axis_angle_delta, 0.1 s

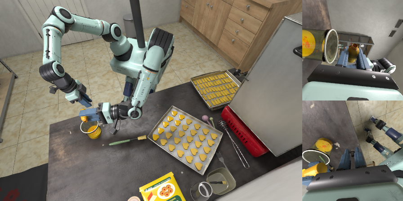R 420 -29 101, -15 22 -96, -82 -57 0, 17. L 503 32 139, 49 -87 -2, -5 -6 100, 28. Camera 703 454 693, -56 -26 -79, -40 91 -2

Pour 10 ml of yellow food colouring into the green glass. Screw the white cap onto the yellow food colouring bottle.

right gripper: 0.0
left position: 0.0 0.0 0.0; rotation: 0.82 0.57 0.05 0.1; gripper: 0.0
